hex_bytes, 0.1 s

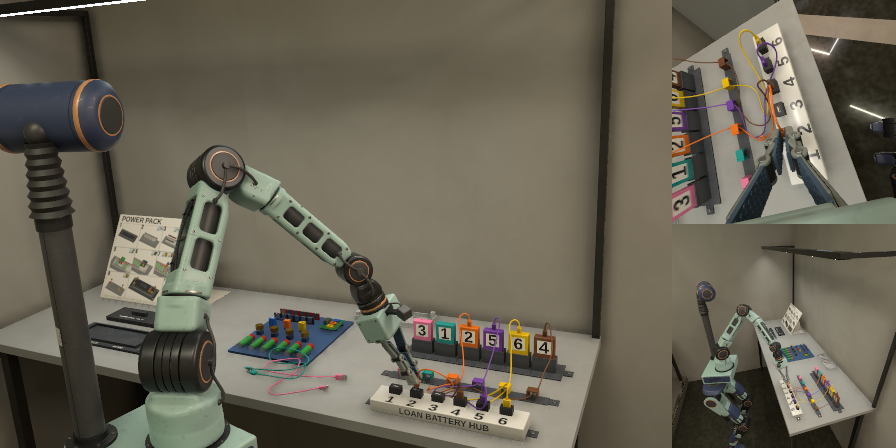R 126 707 1336, 41 91 1, -46 22 -86, 6. Base. Camera 1644, -2 26 97, 100 6 0

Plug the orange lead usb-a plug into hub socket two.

8067FF803800800800FF9800800800
